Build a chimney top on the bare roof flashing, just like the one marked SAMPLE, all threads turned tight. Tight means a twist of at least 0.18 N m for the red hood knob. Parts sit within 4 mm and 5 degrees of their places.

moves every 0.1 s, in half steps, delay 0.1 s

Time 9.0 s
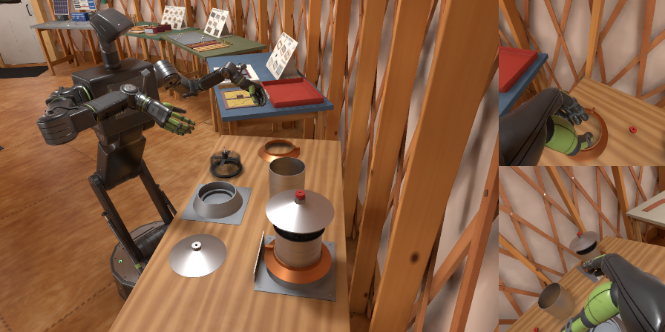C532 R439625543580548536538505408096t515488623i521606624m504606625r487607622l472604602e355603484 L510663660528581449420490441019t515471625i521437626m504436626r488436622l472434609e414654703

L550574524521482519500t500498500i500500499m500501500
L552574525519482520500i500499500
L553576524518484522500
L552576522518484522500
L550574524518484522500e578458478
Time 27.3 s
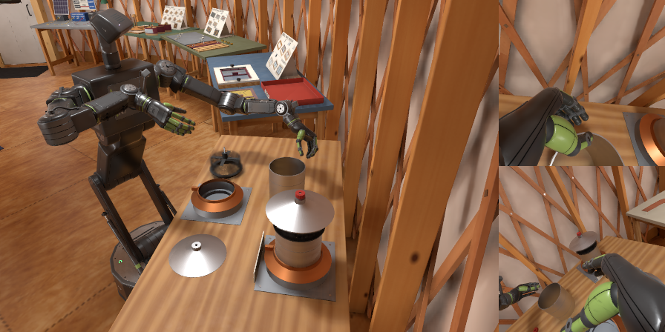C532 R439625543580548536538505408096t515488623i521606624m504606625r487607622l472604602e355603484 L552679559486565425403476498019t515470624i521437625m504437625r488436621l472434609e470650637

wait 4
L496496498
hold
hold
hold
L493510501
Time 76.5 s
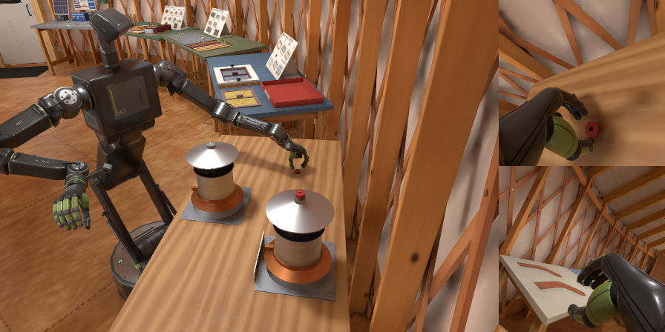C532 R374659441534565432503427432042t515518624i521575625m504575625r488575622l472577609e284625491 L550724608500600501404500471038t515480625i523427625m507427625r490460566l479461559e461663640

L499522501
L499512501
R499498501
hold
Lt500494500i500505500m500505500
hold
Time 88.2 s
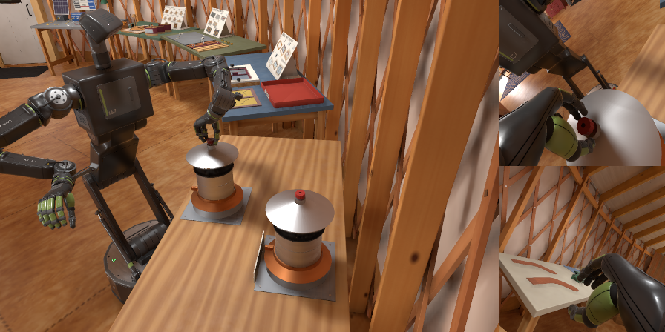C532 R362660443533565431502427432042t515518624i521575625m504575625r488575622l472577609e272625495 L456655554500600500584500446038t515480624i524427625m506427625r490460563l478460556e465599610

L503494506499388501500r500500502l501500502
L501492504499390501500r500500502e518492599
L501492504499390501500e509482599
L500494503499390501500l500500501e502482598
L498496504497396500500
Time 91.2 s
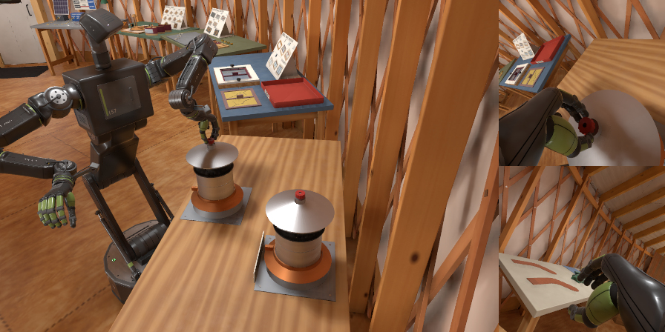C532 R362659444533565431502427432042t515518624i521575625m504575625r488575622l472577609e272625495 L456653554500600500442500418026t515473624i524432625m506432625r490460566l478461559e454578603

L501500504500538500500t502483495i498510498m499511497r500500497l501500497
L501500504500580500500t502480494i498511497m499511496
L501502504499604499500r500500497e514478553
L501502504499610499500t501479493r500500497l500500498
L501504504500610500500t502476492i499512497m500511496l500500498
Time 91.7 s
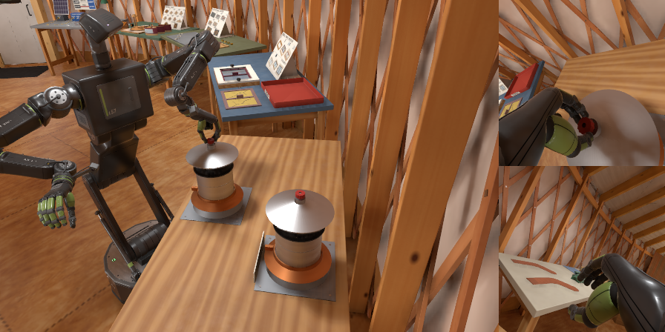C532 R362659444533565431502427432042t515518624i521575625m504575625r488575622l472577609e272625495 L456654554500600500406500466022t516471624i523434625m505435625r490460562l479460556e457574614

L501504504501608499500t502473490i499513496m500512495r500500497l500499498e528504584
L501504504500608500500t502472489i498514496m500513495l500499498
L501504504500606500500r500499497l500499498e527522604
L503504506499604499500l500499498
L501504504500598500500e514530587
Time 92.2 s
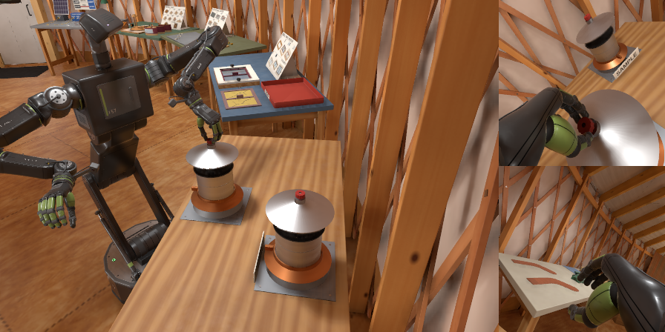C532 R362659444533565431502427432042t515518624i521575625m504575625r488575622l472577609e272625495 L456654555500600500422500562021t515470624i523434625m505435625r490460558l478459553e464578640

L503504503500588500500r500499498l500499498
L503504503500574500500
L503504503500566500500
L503504503500564500500m500514494r499498499
L503504503501562501500e515552513
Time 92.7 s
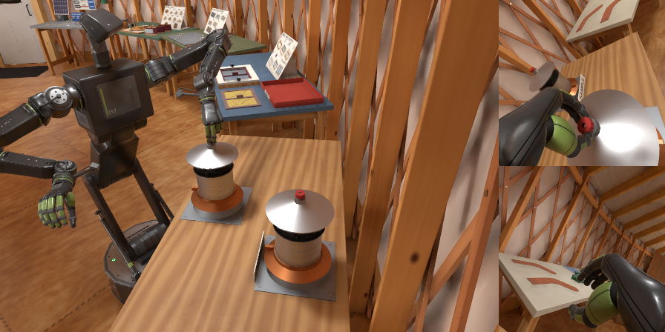C532 R362659444533565431502427432042t515518624i521575625m504575625r488575622l472577609e272625495 L456654555501600500486500599021t515470624i523434625m505435625r490458556l478458551e465584651

L504504502501562501500e521572508
L503504503500564503500
L503506503501572501500
L503506503501580501500
L503506503501588501500
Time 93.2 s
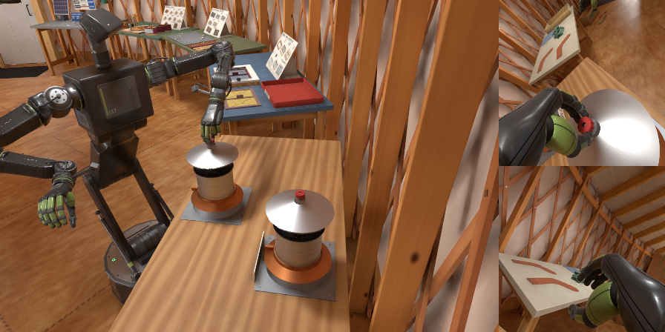C532 R362659444533565431502427432042t515518624i521575625m504575625r488575622l472577609e272625495 L456654555501600500540500592021t516470624i523433625m506435625r490457556l478458551e469596650

L503506503503598500500e507526421
L501506501503606500500
L500506503503610500500t501474490i498515495e494512395
L500506503503612500500
L500506503503610500500e478506393
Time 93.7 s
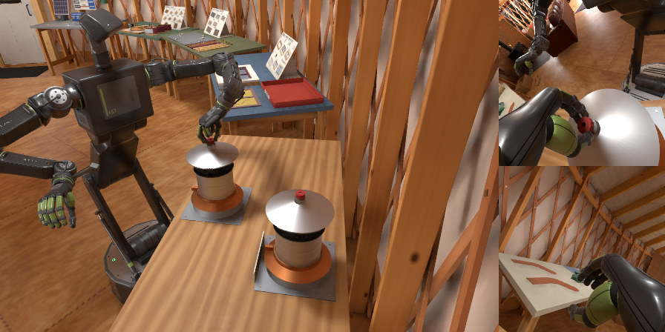C532 R362659444533565431502427432042t515518624i521575625m504575625r488575622l472577609e272625495 L457654554501600499597499522021t515470623i523433625m506435625r490457556l478458551e470602630

L498506504503610500500t501482494i499510497m500509496
L498506504504610499500t500496499i500502500m500502500e467486410
L498506504504596499500t500501500i500498500m500498500e466468430
L500504503503554500500t501503500i500496500m500496500
L498504504503518500500t500507500i500493500m500493500r500501501l500500501
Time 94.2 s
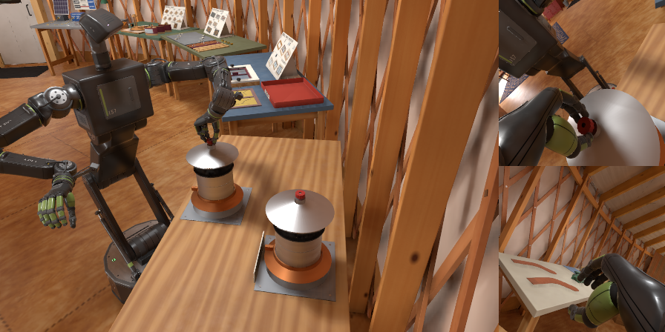C532 R362660443533565431502427432042t515518624i521575625m504575625r488575622l472577609e272625495 L456654554500600499572499431024t515472624i524433625m505434625r490457556l478458551e463599607

L500502506t500508500i500492500m501493500r500502504l500502504
Li500497500l501503504
Lt500502500m501499500r500501507l501501503
Lr500501505l501502503
L497496503r500500504l501502503
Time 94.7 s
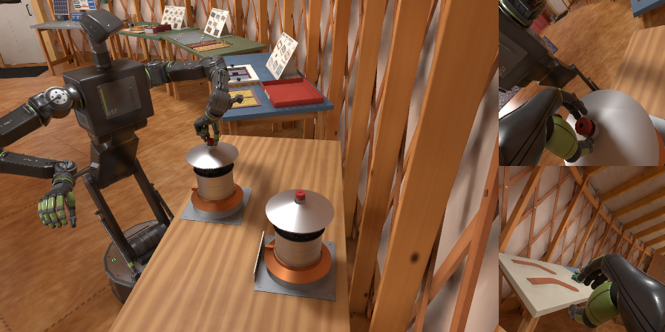C532 R362659444533565431502427432042t515518624i521575625m504575625r488575622l472577609e272625495 L457655554500600500566500425039t515480624i524426625m506426625r490459562l478460555e462599605

L497496503r500500502l501501503
Lr500500502
Lr500500502
Ll500500501
L500498503500498500500
L501498504500468500500l500499501
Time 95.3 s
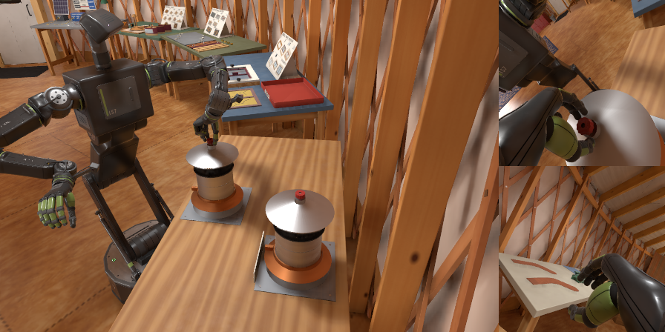C532 R362659444533565431502427432042t515518624i521575625m504575625r488575622l472577609e272625495 L456655554500600501567500425038t515480624i524426625m507427625r490460566l479462559e462599605

L501498504497424500500e520500544
L503496506497398500500
L504492507499390501500e528496584
L503494506499390501500e523494594
L500494506499390501500
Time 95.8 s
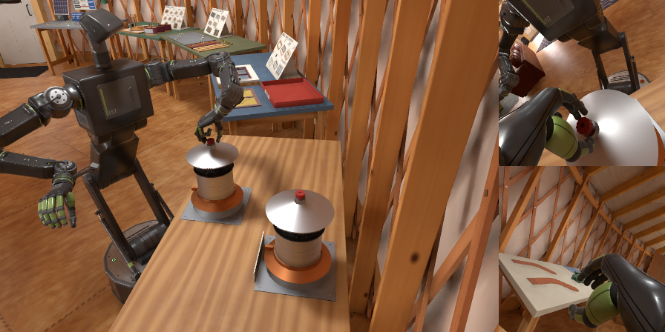C532 R362659444533565431502427432042t515518624i521575625m504575625r488575622l472577609e272625495 L457654555501600500600499494038t515480624i524426625m507427625r490460566l479461559e467598619

L498494504499390501500e509486602
L498496504499392501500
L498496504497396503500e494474586
L498498504496406501500
L499498501497416500500
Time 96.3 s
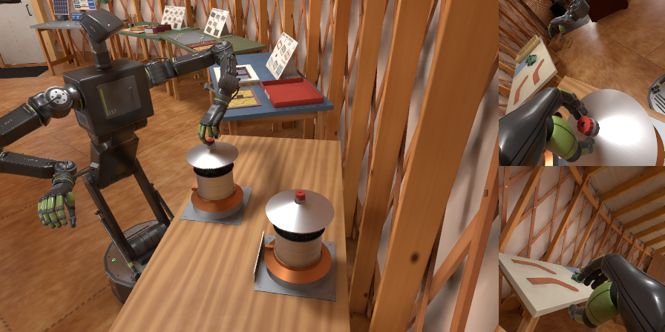C532 R362659444533565431502427432042t515518624i521575625m504575625r488575622l472577609e272625495 L457654555500600501559499581038t515480624i524426625m507427625r490460566l479461559e469594645

L499498501499428501500e483450522
L496496501499438501500
L496496501500442500500e483454500
L497498503501442501500e490474498
L497498503501442501500e499494496
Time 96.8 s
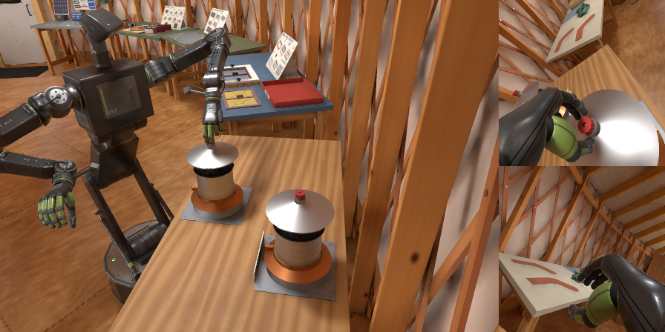C532 R362659444533565431502427432042t515518624i521575625m504575625r488575622l472577609e272625495 L456654555500600500500500600038t515480624i524426625m507427625r490460566l479461559e464582651

L497498503500440500500e506512492
L500500503499438501500e512524486
L501498501499422501500e513526468
L500498500500406500500
L497498500500396500500
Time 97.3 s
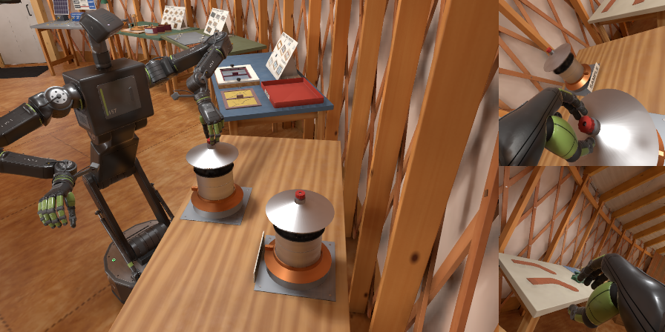C532 R362659444533565431502427432042t515518624i521575625m504575625r488575622l472577609e272625495 L456654555499600501432499573038t515480624i524426625m507427625r490460566l479461559e466584643

L496496498500392500500
L496498498500390500500e479478388
L497500500500390500500
L499500501501388501500e466484400
L498500504501390501500t500499500i500501500m500502500
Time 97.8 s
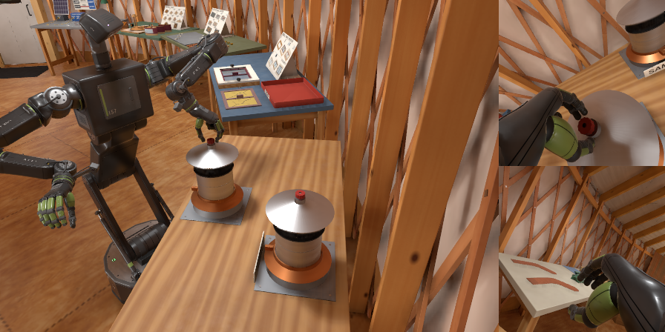C532 R362659443533565431502427432042t515518624i521575625m504575625r488575622l472577609e272625495 L456654555500600500402500481038t515480624i524426625m507427625r490460566l479461559e461580616

L500498503501390501500t500496500i500504500m500504500e471502426
L499500501500392503500m500504500e469498436
L499498501500422500500i500504500m500504500
L500498503500466500500t500497500i500504500m500504500
Lm500504500
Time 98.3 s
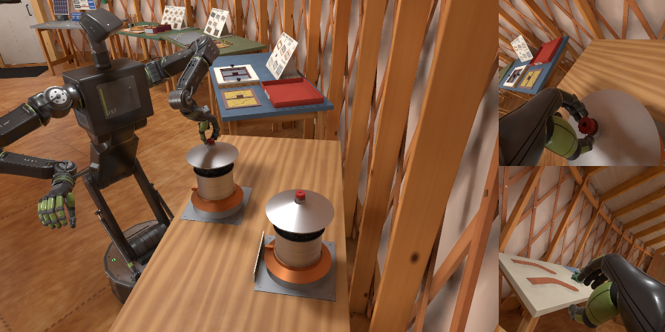C532 R362660443533565431502427432042t515518624i521575625m504575625r488575622l472577609e272625495 L456654554500600500442501419030t515476624i524431625m507432625r490460566l479461559e455579603

Li500499500m500504500
Lt500497500m500505500
L499498501m500502500
Lt500499500i500501500
L501500501t500490498i499506499m499506497r500500498l500500499
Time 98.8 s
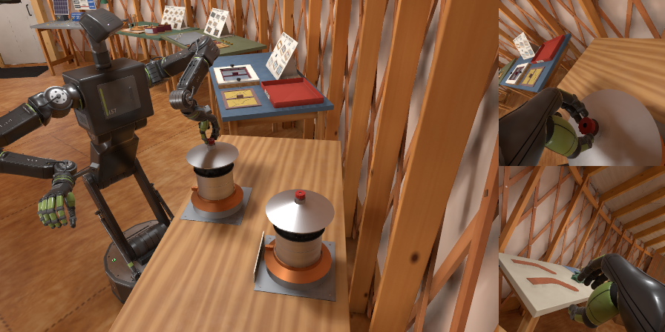C532 R362659444533565431502427432042t515518624i521575625m504575625r488575622l472577609e272625495 L456654555500600500442500418026t516473624i524430625m507435626r490460566l479461559e455580603

L501500501t501481494i499511497m499511495r500500497l500500497
Lt502476492i498513497m499514494l501500497
Lt502481494i499509498m500511496r500500497
Lm500512496r500500497l501499498
L500498503500514500500i499509498l501499498
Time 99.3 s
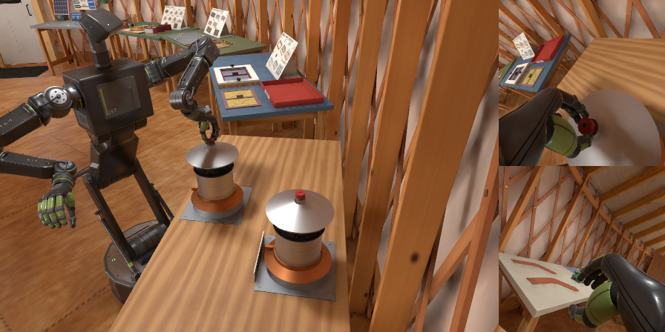C532 R362659444533565431502427432042t515518624i521575625m504575625r488575622l472577609e272625495 L456654554500600500442500418022t515471624i524433625m506436625r490460563l479461556e455580603

L500500503499554499500r500500497l500500498e502484520
L501502504499592499500l500500498
L500502506500606500500t501481494r500499497l500500498
L501504504500610500500t501477493i498511497m499512495l500499498e522488570
L500506503500610500500t501475491i498513496m499514494r500499498l500499498
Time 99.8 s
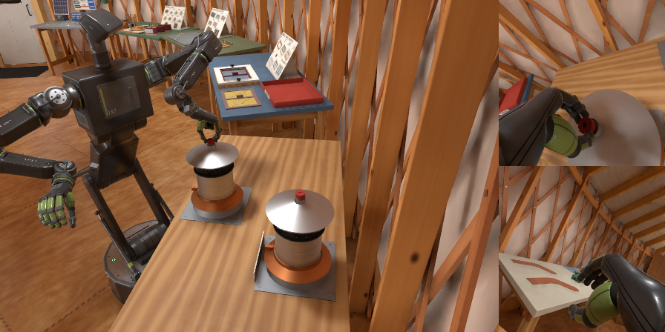C532 R362659444533565431502427432042t515518624i521575625m504575625r488575622l472577609e272625495 L456654555500600500404500473021t517471624i524433625m506437625r490459559l479460553e457577611

L498506504500610500500t501473490i498513496r500499498
L500506506500610500500i498514496m500514494l500499499e527518604
L500506506500608500500r500499499
L500506506500602500500r499499499
L500506506500596500500e509528579
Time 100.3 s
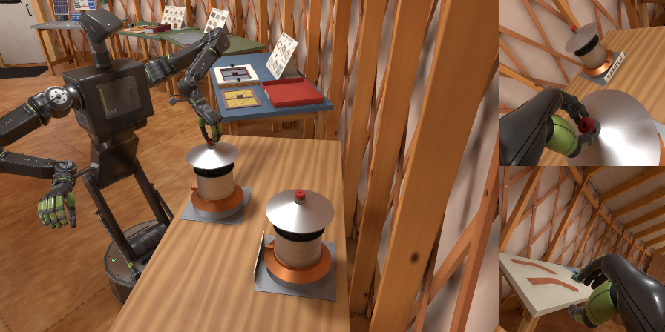C532 R362659444533565431502427432042t515518624i521575625m504575625r488575622l472577609e272625495 L456654555500600500426500568021t517471624i523433625m505437625r490458556l478458551e464579637

L500506506500584500500
L500506506500572500500
L500506506500566500500t499474490
L500506506501564501500e511540517
L501506504501564501500e515556510
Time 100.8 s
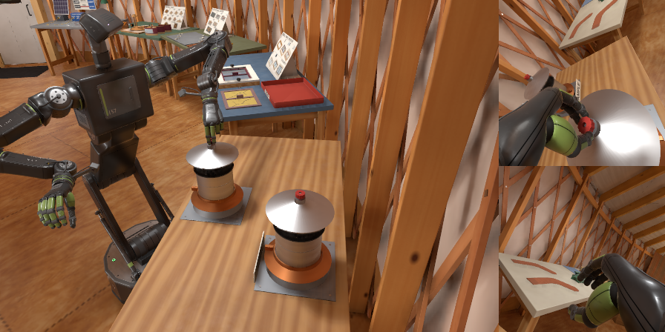C532 R362659444533565431502427432042t515518624i521575625m504575625r488575622l472577609e272625495 L457654555501600500490500599021t516470624i523433625m505436625r489457556l478458551e466584652

L503506506501566501500
L503506506501568501500
L501506504501576501500
L501506504503586500500
L501506504503594500500e509524434
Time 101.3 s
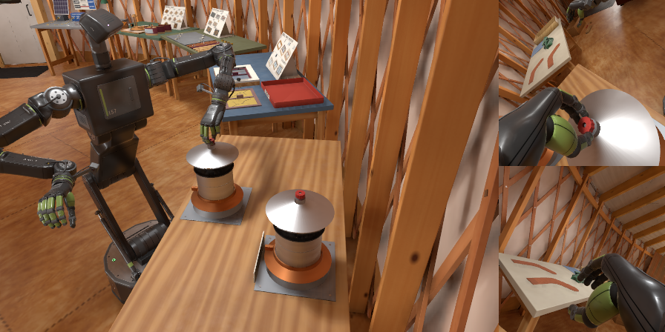C532 R362659444533565431502427432042t515518624i521575625m504575625r488575622l472577609e272625495 L457654554501600500554500584021t515470624i523433625m505436625r489457556l478458551e469597649

L501506504503602500500
L500506503503608500500
L500506503501612501500e490514394
L500506506501610501500
L498508504503610500500t499477491i499513496m500514494e474500400
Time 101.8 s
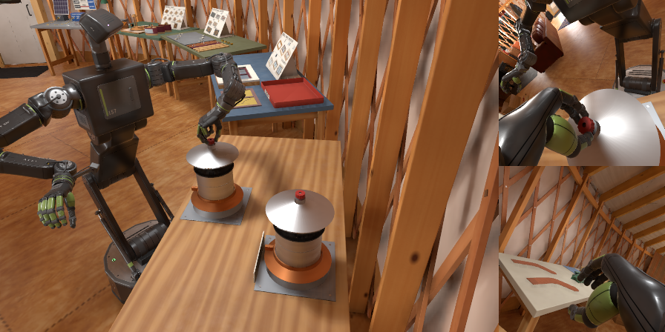C532 R362659444533565431502427432042t515518624i521575625m504575625r488575622l472577609e272625495 L457654554500600499600500502021t515470624i523433625m505436625r489457556l478458551e470602627

L498508504503610497500t500489497i499506499m500506498
L498506504503610497500t501500500i500499500m500499500e468488420
L501506504503578500500t501502500i500497500m500497500e474482447
L501506504503534500500t500504500i500495500m500495500
Lt499507500i500492500m500491500r500502502l500501501
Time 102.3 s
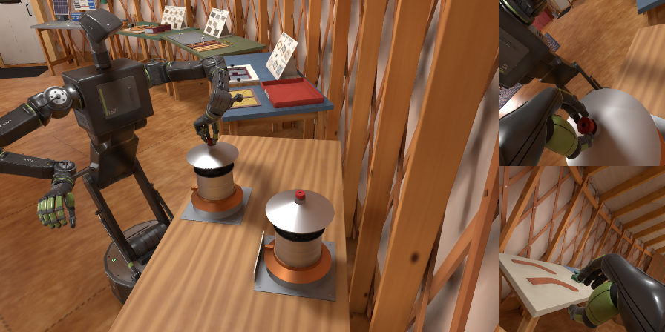C532 R362660443533565431502427432042t515518624i521575625m504575625r488575622l472577609e272625495 L457655554500600500567500426025t516473624i524432625m505434625r489457556l478458551e463599606

Lt499507500i500495500m501491500r500502506l501502505
Lt500504500i500498500m501495500r500500505l500501504
Li500501500m501499500r500500503l501502504
L499496501500488500500m501501500r500500502l501502503
L500496503500446500500t500500501r500500502l501501503
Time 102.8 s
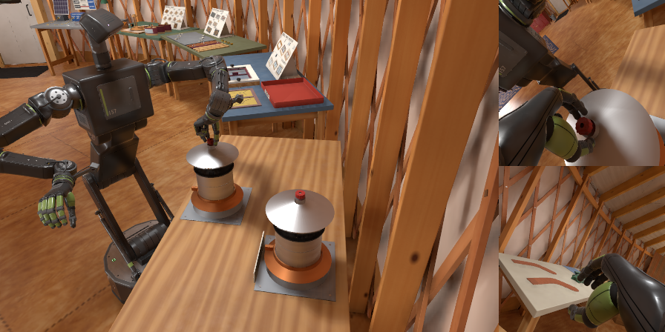C532 R362659444533565431502427432042t515518624i521575625m504575625r488575622l472577609e272625495 L457655554500600500568500426039t515480624i524426625m506426625r490459561l478461556e463599606

L501496504500408500500r500500502e523502556
L503494506499392501500r500500502
L503492506499390501500r500500502l500500502e526498591
L500494506499390501500e520488597
L498494504499390501500r500500501
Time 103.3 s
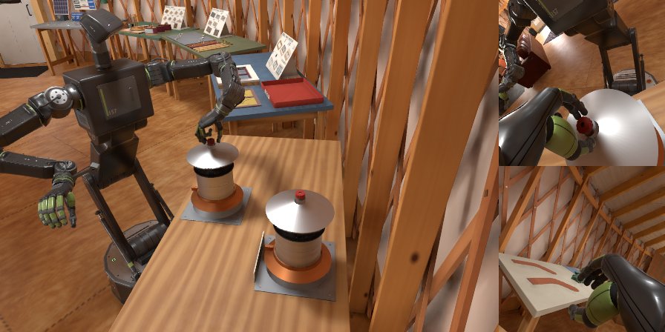C532 R362659444533565431502427432042t515518624i521575625m504575625r488575622l472577609e272625495 L457655555501600501599499514038t515480625i524427625m506426625r490459565l478461559e469598627

L498494504499390501500r500501501
L501496504499392501500e498480593
L500496503496400501500
L498496504496410501500e486462558
L497496503499422501500
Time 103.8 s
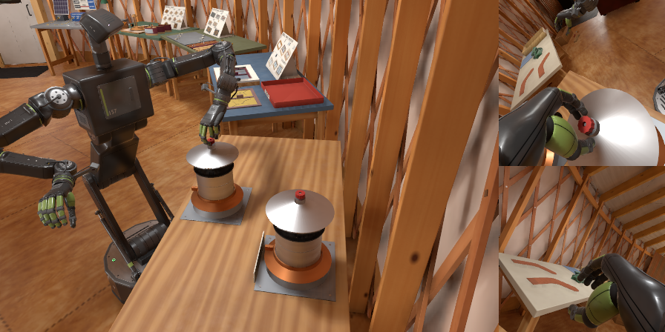C532 R362659444533565431502427432042t515518624i521575625m504575625r488575622l472577609e272625495 L457654555500600500552499585038t515480625i524427625m506426625r490460566l478461560e469594646

L496496501499432501500e480440514
L496498501499440501500
L497498503499442501500e480448494
L497500503501442501500e489472491
L497498503501442501500e500498492
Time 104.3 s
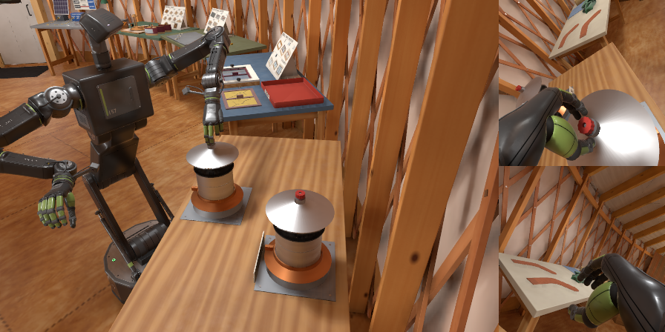C532 R362659444533565431502427432042t515518624i521575625m504575625r488575622l472577609e272625495 L456654555500600500494500600038t515480625i524427625m506426625r490460566l478461560e464580651

L499498501500442500500e509516489
L501498501499436499500e513524482
L500498503499420501500
L497498500499406501500
L496498498500396500500
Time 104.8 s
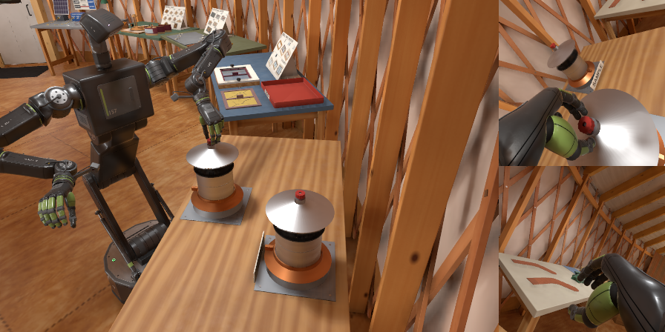C532 R362659444533565431502427432042t515518624i521575625m504575625r488575622l472577609e272625495 L456654555500600500428500570038t515480625i524427625m506426625r490460566l478461560e465581641

L496498498500392500500e480472389
L497498500501390501500
L499498501501390501500e471490397
L500500503501390501500
L500500503499388501500t500494500i500504500m500505500e472510419
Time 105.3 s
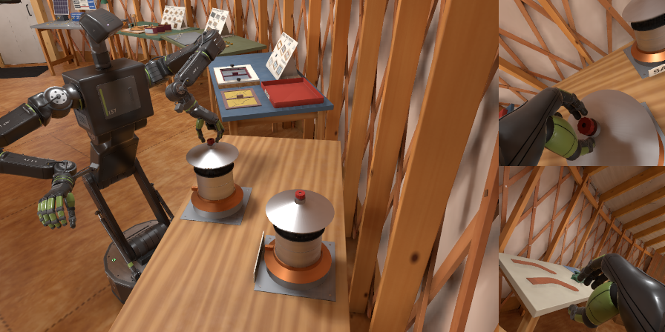C532 R362660443533565431502427432042t515518624i521575625m504575625r488575622l472577609e272625495 L456654555500600500403500474038t515480625i524427625m506426625r490460566l478461560e459577614

L500500503499390501500
L500498503501398501500t500494500i500504500m500505500e472504441
L499498501501436501500t500495500i500504500m500505500
Lt500495500i500504500m500505500
Lt500495500i500499500m499500500
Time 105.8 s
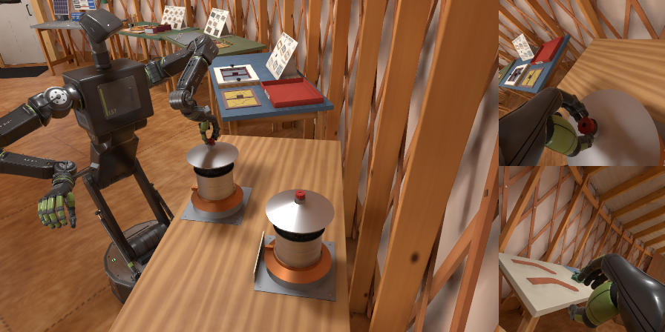C532 R362659443533565431502427432042t515518624i521575625m504575625r488575622l472577609e272625495 L456654554500600501442501418026t515472625i524431625m507432625r490460566l478461560e454578603

Lt500494498i500503499m500503499
L500500503500508500500t501483494i499509498m500508497r500499498l501499498
L500500503500546500500t503473489i498515496m500514495r500500497e501484516
L501500504499586499500t503470488i498516495m499515494l501500497
L500502506499606499500r500500497l501500497
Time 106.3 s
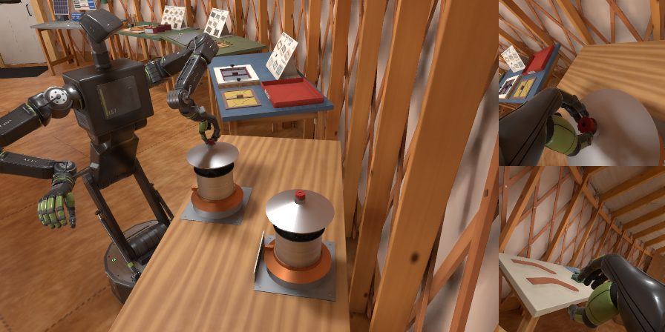C532 R362659443533565431502427432042t515518624i521575625m504575625r488575622l472577609e272625495 L456654554500600500419500442021t516470624i524433625m506434625r490460564l479461558e455576607

L500502506500610500500r500500497e522486570
L501504504500610500500r500500497l500500498
L501504504500610500500t502471488r500500497l500500498e529504591
L501504504500608500500
L500504503500608500500r500499497l500499498
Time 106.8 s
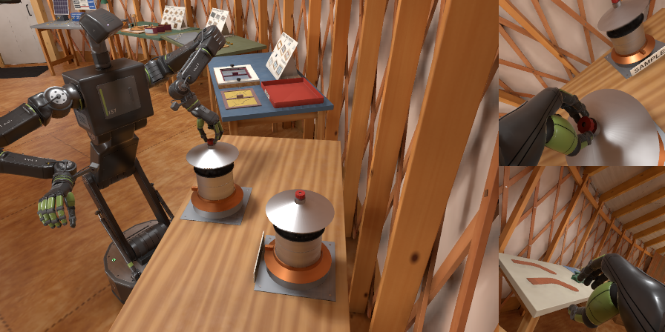C532 R362659444533565431502427432042t515518624i521575625m504575625r488575622l472577609e272625495 L456655555500600500408500540021t516469624i524433625m505435625r490460559l479461554e462575630

L501504504500602500500e529552603
L501504504500596500500
L500506503500586500500r500499498l500499498
L501494501497574500500
L501494501497568500500
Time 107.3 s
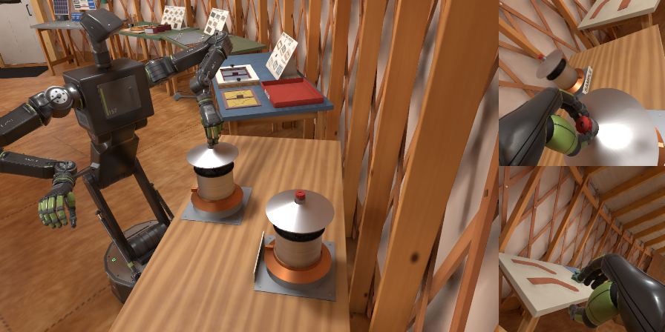C532 R362659444533565431502427432042t515518624i521575625m504575625r488575622l472577609e272625495 L456656555500600501464499593020t516469624i525434625m505434625r490459557l478459552e466584648

L501494501499566499500r500498499e507532519
L503494500499566499500e511546509
L501496501500568500500
L501496501500570500500
L499496501499578499500
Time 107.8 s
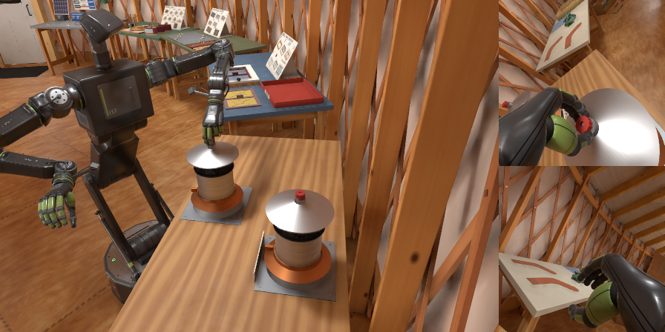C532 R362659444533565431502427432042t515518624i521575625m504575625r488575622l472577609e272625495 L457656555500600501532499595020t516469624i525433625m505434625r490457556l478459551e469596651

L499496501499584499500
L499496501500592500500e509522434
L497496500501604499500
L497496500499610499500
L496498501500610500500e491512395
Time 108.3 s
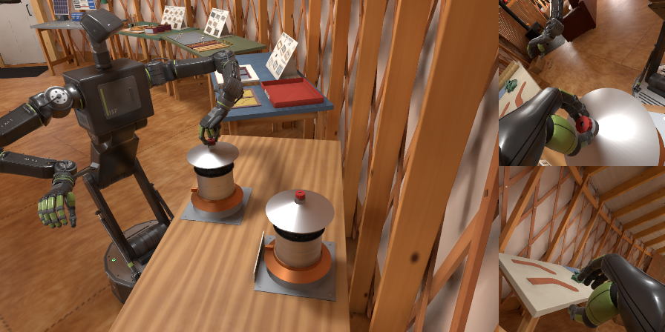C532 R362659444532565431502427432042t515518624i521575625m504575625r488575622l472577609e272625495 L457656555500600500594500534020t516469624i525433625m505434625r490457556l478459551e470603633

L496498501501610499500
L496496501500612497500t502473489i497514496e474494398
L497496503500610497500t501486496i499507499m500507498
L497498503502608496500t500501500i500499500m500499500e468486417
L498498504503582497500t499502500i500498500m500498500e472472444
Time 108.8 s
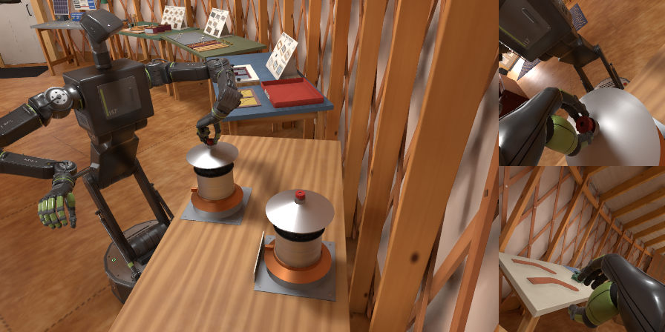C532 R362660444533565431502427432042t515518624i521575625m504575625r488575622l472577609e272625495 L457656554499600499584500446021t517470624i525433625m505434625r490457556l478459551e466603613

L498498504503538497500t499504500i500496500m500495500
Lt498508500i500492500m500492500r500502502l500501501
Lt498509500i499495500m501494500r500501504l500501503
Lt499506500i499498500m501497500r500502507l501502506
Lt499502500i499501500
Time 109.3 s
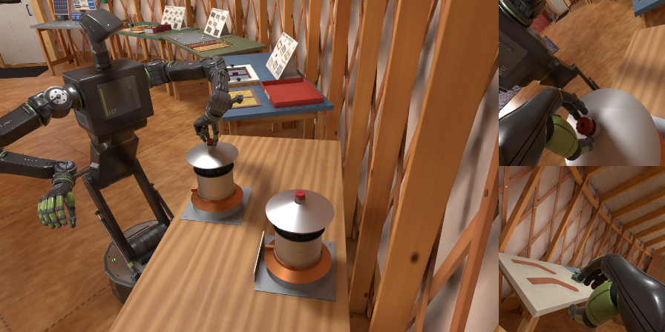C532 R362659444533565431502427432042t515518624i521575625m504575625r488575622l472577609e272625495 L456655554500600500567501426039t515480624i524426625m506426625r490458558l478460553e463599606

L501498504t500499500r500501503
Lr500500502l500500502
Lr500500502l500500502
L501498504
Lr500500502l500500502
hold
L500498503500490500500r500501501
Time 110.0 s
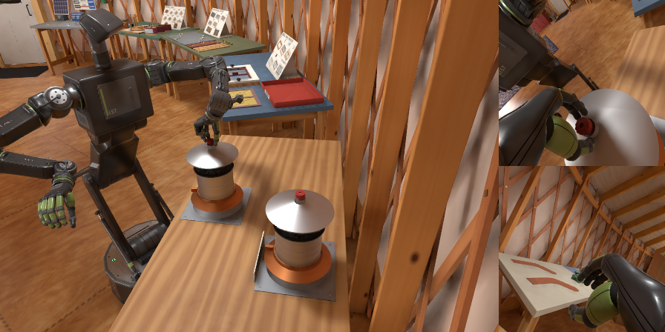C532 R362659444533565431502427432042t515518624i521575625m504575625r488575622l472577609e272625495 L457655554500600500567500426038t515480624i524427625m506426625r490459565l478461559e463599606

L500498503500452500500
L501496504497412500500e524504554
L503494506497394500500
L503494506499390501500e526500588
L500494506499390501500
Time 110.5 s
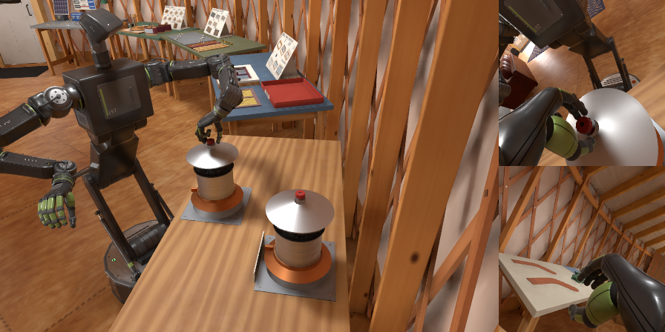C532 R362659444533565431502427432042t515518624i521575625m504575625r488575622l472577609e272625495 L457655555501600500600499492038t515480624i524427625m506426625r490460566l478461560e468600621

L498494504499390501500e515490602
L500494503497390503500
L500496503497392503500e498476593
L498498504497400500500
L498496504497408500500
